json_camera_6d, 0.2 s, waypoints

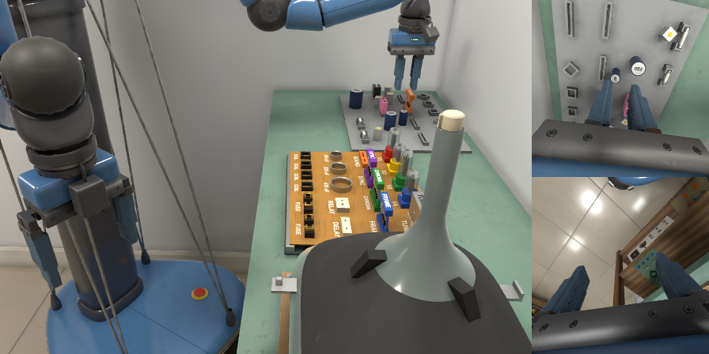R -215 92 562, 2 86 51, 66 -39 64, 94. L 328 -219 1065, 2 86 50, -100 -1 6, 25. Base. Camera 1221, -2 -86 -51
{"right": {"position": [-0.215, 0.092, 0.562], "rotation": [-0.749, -0.324, 0.577, 0.662, -0.392, 0.639], "gripper": 0.094}, "left": {"position": [0.328, -0.219, 1.065], "rotation": [-0.062, 0.505, -0.861, -0.998, -0.014, 0.064], "gripper": 0.025}, "base": [0.000, 0.000, 0.000]}

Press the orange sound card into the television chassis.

{"right": {"position": [-0.215, 0.092, 0.562], "rotation": [-0.749, -0.324, 0.577, 0.662, -0.391, 0.639], "gripper": 0.094}, "left": {"position": [0.350, -0.235, 1.109], "rotation": [-0.062, 0.508, -0.859, -0.998, -0.011, 0.065], "gripper": 0.025}, "base": [0.000, 0.000, 0.000]}
